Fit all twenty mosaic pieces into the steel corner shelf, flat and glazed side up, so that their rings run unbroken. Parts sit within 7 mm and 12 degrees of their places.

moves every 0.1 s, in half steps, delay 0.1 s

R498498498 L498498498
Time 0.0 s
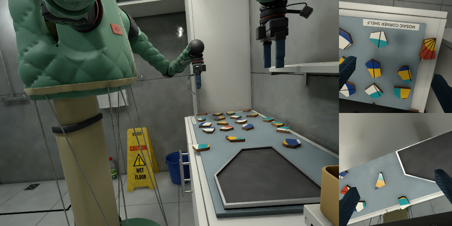C512 R580510406500600500481500402110e495453312 L541531535500600500519500598110e499501651

R496498500
R495502508
R489510521e517522515 L498496500
R484520533498498500500e524538522
R477530548e528548528
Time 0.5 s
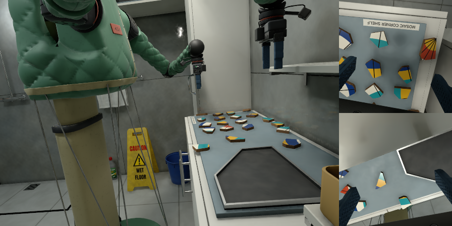C512 R580510407500600500481500402110e496454313 L541531535500600500519500598110e499502650

R472536558498498502500e530556532
R468538566498498502500e530566536
R463540573498498500500e531572542
R459538575e527578544
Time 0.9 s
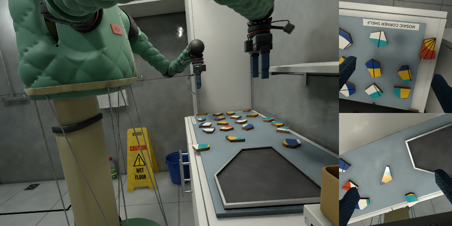C512 R574518420498600498482498402110e501465319 L542531535500600500519500598110e499501651

R459536573e523580547
R457532571502500500500e517580547
R458528567e513578545
R462524559502502498500e509570542
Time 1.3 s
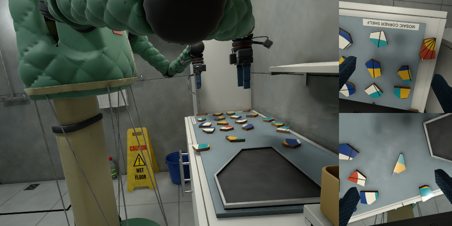C512 R566527436499600498483498402110e505481327 L542531535500600500519500598110e499501650

R465518548502504498500e506558536
R472512538504502498500e502548530
R480506525e501536522
R487504513e503520516
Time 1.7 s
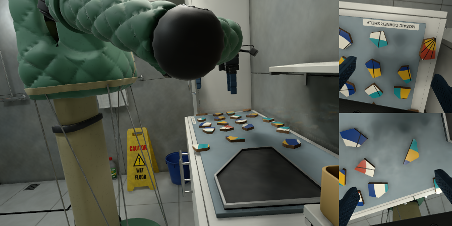C512 R560531447500600499481499402110e506494335 L542531535500600500519500598110e499502650

R494500504500502500500
hold
hold
hold
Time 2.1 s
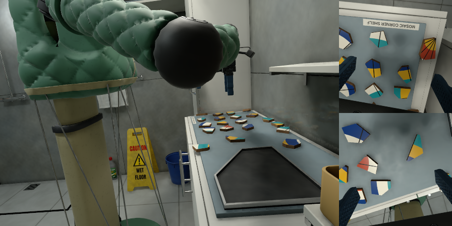C512 R558532449500600500480500402110e506497336 L542531535500600500519500598110e499502650

hold
R496496498
R496494496
R496494496
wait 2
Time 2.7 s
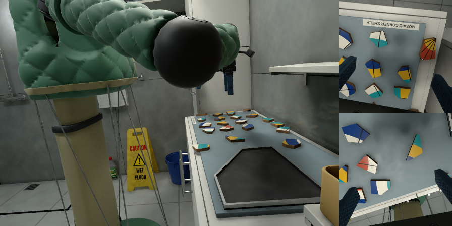C512 R558531449500600500480500402110e506496336 L542531535500600500519500598110e499502650

hold
L494500500
L488506503500500502500
L478514507502500506500e496492506
L469522514503502510500e493484513
L457530523505502516500e489476519
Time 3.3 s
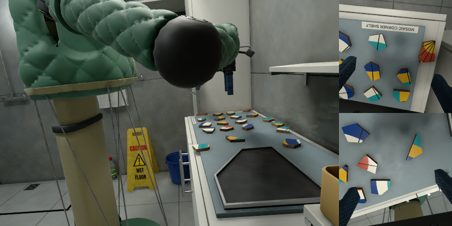C512 R558531449500600500480500402110e506496336 L540533536498600500519500598110e498500652

L446538530505500518500e482470523
L434542536505500522500e476462528
L425544541506500524500e474458530
L415546548506498528500e474450532
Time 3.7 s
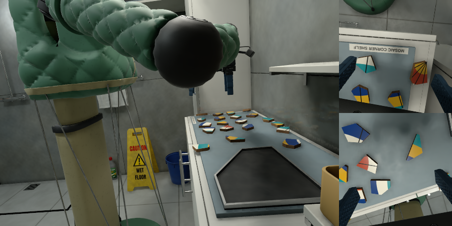C512 R558531449500600500480500402110e506496336 L529541542485599504520499598110e493493658

L407546554508496530500e474442534
L402540559508494532500e470440534
L394534563508492534500e468436532
L388528568508490534500e468430530
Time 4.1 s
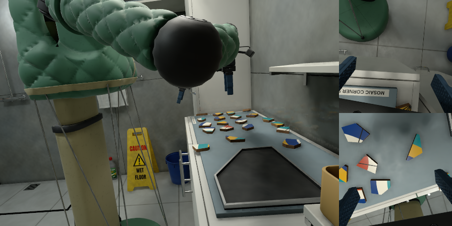C512 R558531449500600500480500402110e506496336 L510551554464593508518498598110e486479666

L386518570508488534500e470424526
L384512568510486533500e472424526
L388504566510484531500
L394496563510484529500
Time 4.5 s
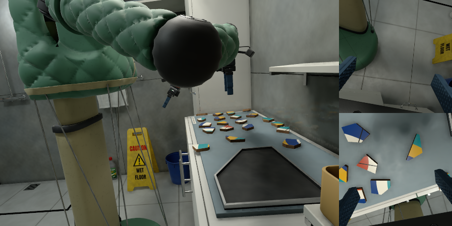C512 R558531449500600500480500402110e506496336 L486557569442581510510495599110e479462672

L400490557512484527500
L405484552512482525500
L417482546509484521500
L429480541509486519500
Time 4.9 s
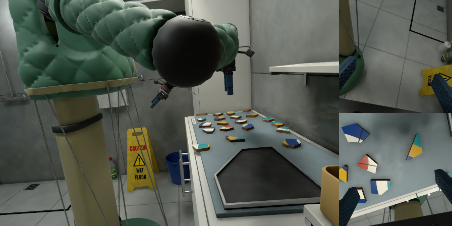C512 R558531449500600500480500402110e506496336 L464556581426567507499488599110e474446675

L440482532509486515500
L451482523507488512500
L463486517505492508500e490478501
L477490510504496506500
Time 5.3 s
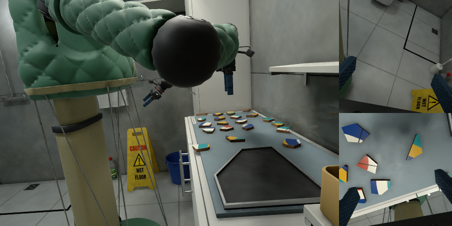C512 R558531449500600500480500402110e506496336 L452552589418557503491482598110e472435676

L488494505
hold
L498498498500500500500
hold
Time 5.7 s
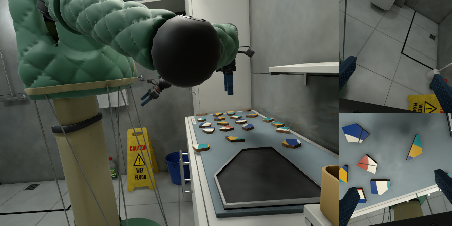C512 R558531449500600500480500402110e506496336 L449551591417555502489480597110e471433676

hold
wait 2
L496496498
hold
L496496498
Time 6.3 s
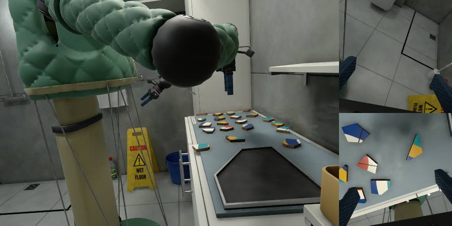C512 R558531449500600500480500402110e506496336 L448551590417555502489480597110e471433676

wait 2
R501504512500500500460
R508510532500502500460
R518520563500514500460
R526530586500528500460e561508574
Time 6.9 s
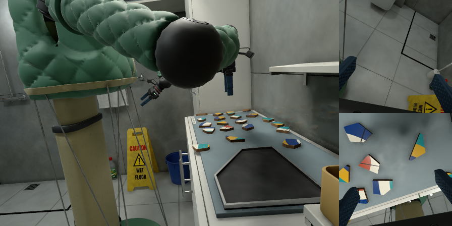C512 R559533452500600500480500402106e508497339 L448551590417555502489480597110e471433676

R531538608500542500473e568512592
R536538614500552498500
R536542620502560498500
R534542618502562498500
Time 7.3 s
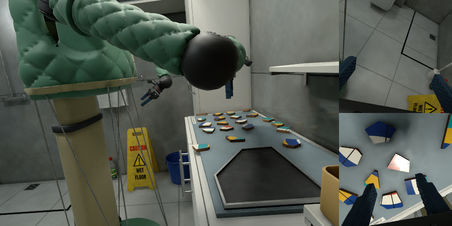C512 R566541474499600499453499412057e520502357 L449551591416555502489480597110e471433676

R534542620502566498500
R536540620500568498500e523554637
R536542620500568498500e515552639
R536542620502566498500e511542640
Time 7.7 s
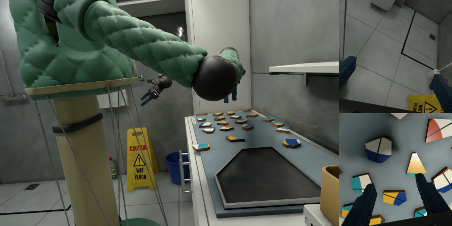C512 R574550499499600500417499444058e527513384 L448551590417555502489480597110e471433676

R538540618502560498500e509532636
R536542616500556498500e505524638
R533544608500550498500e501518632
R528542594502540496500e498510616
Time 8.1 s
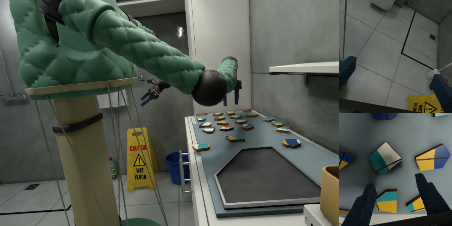C512 R583560526499600499401499486057e528520412 L448551590417555502489480597110e471433676

R518542563502524496500e494508583
R508532526502510498500
R502518504
hold
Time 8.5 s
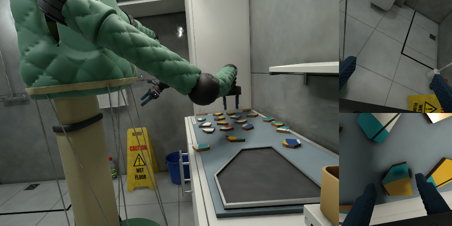C512 R587569540500600500400500506057e527523428 L448551591417555502489480597110e471433676

R498498498500500498500
hold
hold
R496504500
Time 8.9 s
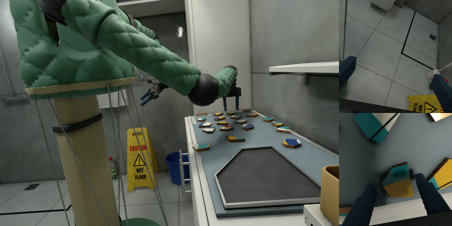C512 R587570540501600500400501506057e527523428 L448551590417555502489480597110e471433676

R496512498
R496516498500502500500
R498514498
R498508498500500500500
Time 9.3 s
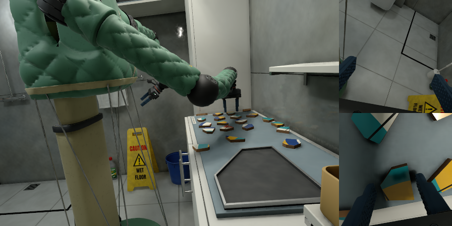C512 R587573540500600500400500507057e526524428 L448551590417555502489480597110e471433676

R498504498
R498500498
hold
hold
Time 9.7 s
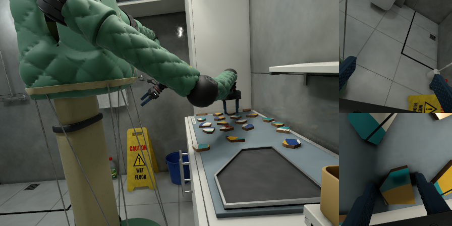C512 R587575540500600500400500507057e526524429 L448551590417555502489480597110e471433676

R498496498500500500477
hold
hold
hold
hold
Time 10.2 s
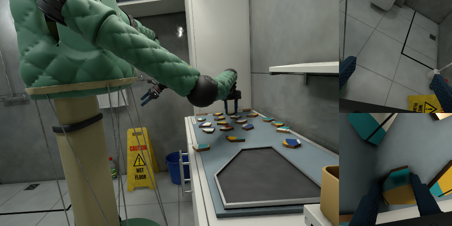C512 R587575540500600500400500507044e526524429 L448551590417555502489480597110e471433676

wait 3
R498480498
R498462494500504500500
R494444468500518500500
R490440437500534500500e507492449
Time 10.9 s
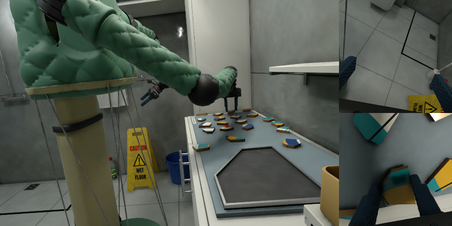C512 R587570539500600500400500509044e527523428 L448551590417555502489480597110e471433676

R489454402502548500500e500496418
R486476379500558500500e487506403
R483492369500566502500e483502391
R485498367500570502500e473508396
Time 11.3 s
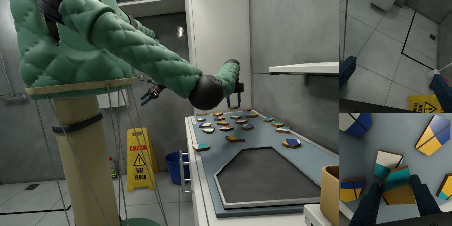C512 R585562518501600500411501545044e526523410 L448551590417555502489480597110e471433676

R487498367500574500500e471500392
R483500369500578500500e465502398
R483496371500580502500e454512409
R483498373500580502500e456500407
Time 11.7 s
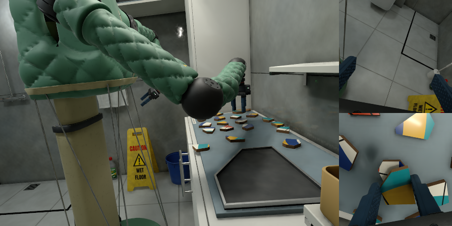C512 R582562490501600500448500586044e518524385 L448551590417555502489480597110e471433676

R485498373498580500500e456494411
R488498377498578500500
R486500375500582502500
R486498375500582500500e444494420
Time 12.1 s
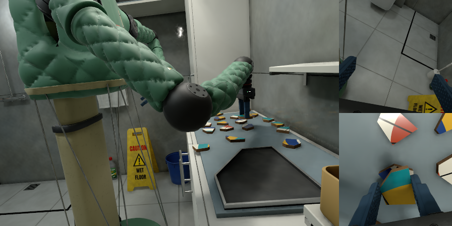C512 R579562463500600500505500600044e506525365 L448551590417555502489480597110e471433676

R485498373500582500500e446482417
R486496375500580500500
R484498375500578502500
R483498371498578500500
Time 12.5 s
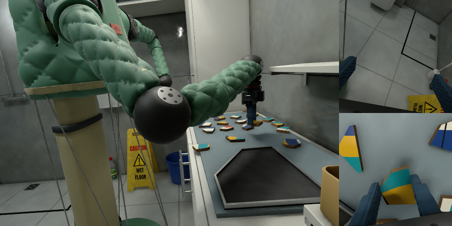C512 R576562436500600500561500579044e492525347 L448551590417555502489480597110e471433676

R485498367498576500500
R485498365500574500500
R485498371500566500500
R483500371500562500500
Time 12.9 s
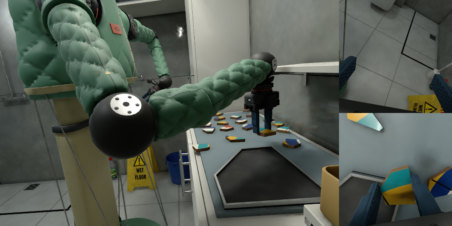C512 R573562408500600500594500535044e475525334 L448551590417555502489480597110e471433676

R486508379500554500500
R487516393498544500500
R491526432498528500500
R496532470500514500500
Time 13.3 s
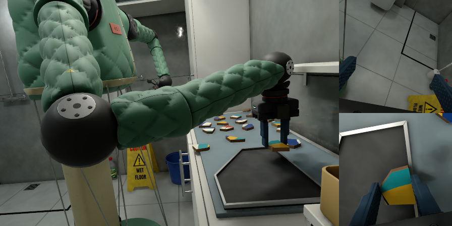C512 R571565384500600500600500498044e461522325 L448551590417555502489480597110e471433676

R497522492
R498506498
hold
hold
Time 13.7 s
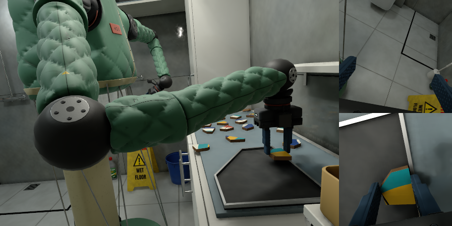C512 R571569382500600500600500494044e459523325 L449551590417555502489480597110e471433676

R498506500
R498512502
R498516502
R500512500
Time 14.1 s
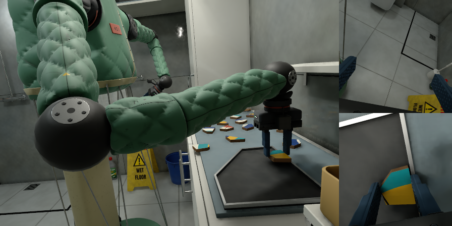C512 R571571383500600500600500494044e459524325 L448551590417555502489480597110e471433676

R498508498
R498504498
R498502498
hold
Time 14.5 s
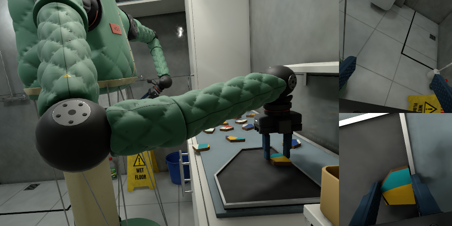C512 R571573383500600500600500495044e458524326 L448551590417555502489480597110e471433676

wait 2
R498498500500500500510
R498498500500500500505
R498498498
hold
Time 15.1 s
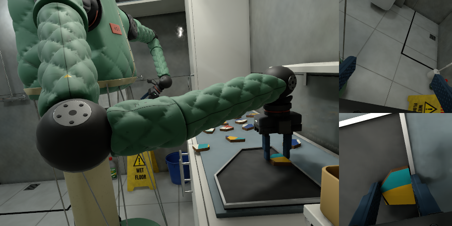C512 R571574383499600500600501495050e458525326 L448551590417555502489480597110e471433676

hold
hold
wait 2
R498480500500500500531
R497462508
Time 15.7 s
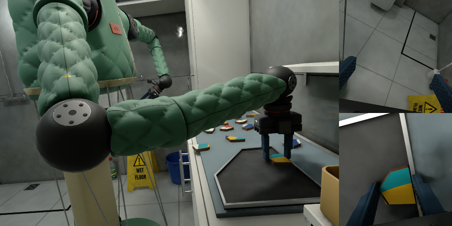C512 R571574383499600500600501495049e458525326 L448551590417555502489480597110e471433676

R493458543
R486466583502500500500
R482478613504498500500
R480488628
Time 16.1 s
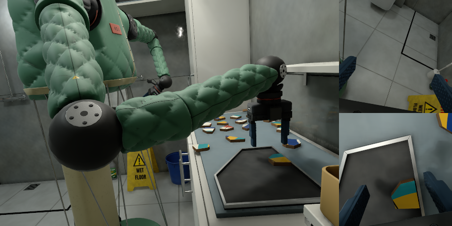C512 R569566395500600501600500495080e462526328 L448551590417555502489480597110e471433676

R481496634504498502500
R479498634e557520550
R479498630504498500500e559512548
R481496628504498500500e552524563
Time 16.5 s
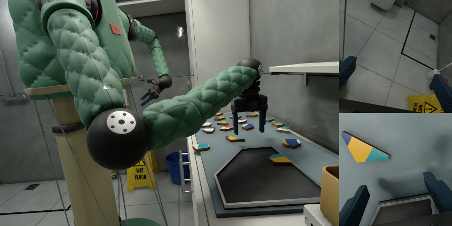C512 R565565424499600503600501496080e471532339 L448551591417555502489480597110e471433676

R479498632506498502500
R479498634506498502500
R479498636506496500500
R479496634
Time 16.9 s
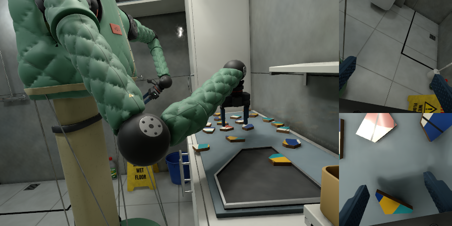C512 R561565452498600506600502498080e480539354 L448551590417555502489480597110e471433676

R480496628504498500500
R479496634506498502500
R479498632506498502500
R479498630506498500500
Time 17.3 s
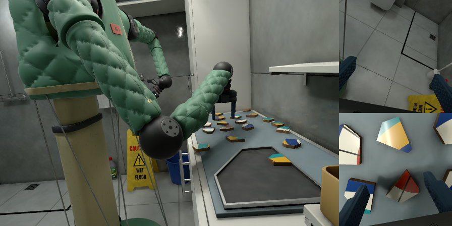C512 R558565481498600509600502500080e488546374 L448551590417555502489480597110e471433676

R479498632504496500500
R479496630504496500500
R481496630506498500500
R479496634506498500500
